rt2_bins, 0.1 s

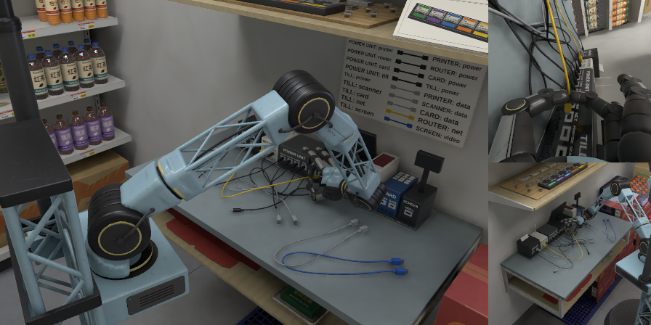R 775 161 66, -2 96 -27, 26 27 93, 0, tips 0 -14 157, 30 94 176, 0 9 159, -30 95 176. Base. Camera -126 -818 851, 47 73 -49, 85 -53 2

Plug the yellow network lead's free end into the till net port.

0 131 129 128 129 130 129 255 128 128 128 128 128 128 128 128 128 128 128 128 128 128 128
